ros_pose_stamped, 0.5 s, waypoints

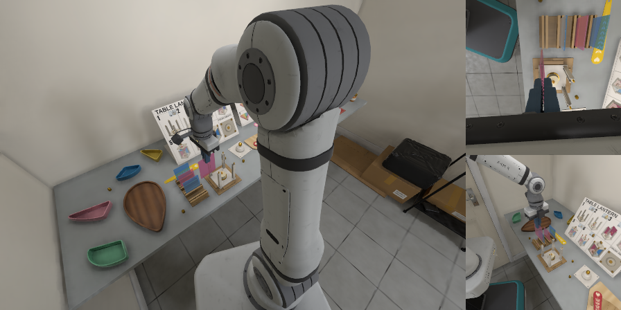R 458 120 236, -1 1 -100, 88 48 0, 2. Base. Head -14 47. Camera 1 131 736, 66 -17 -73, -24 -97 0
pose: {position: {x: 0.4575, y: 0.1195, z: 0.2362}, orientation: {x: -0.509, y: -0.861, z: -0.004, w: 0.006}}
gripper: {position: 0.0019}
base: {forward: 0.0000, left: 0.0000, turn_left: 0.000}
head: {pan: -0.245, tilt: 0.820}

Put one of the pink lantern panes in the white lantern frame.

pose: {position: {x: 0.4857, y: 0.0396, z: 0.2349}, orientation: {x: -0.542, y: -0.840, z: 0.001, w: 0.001}}
gripper: {position: 0.0029}
base: {forward: -0.0001, left: 0.0000, turn_left: 0.000}
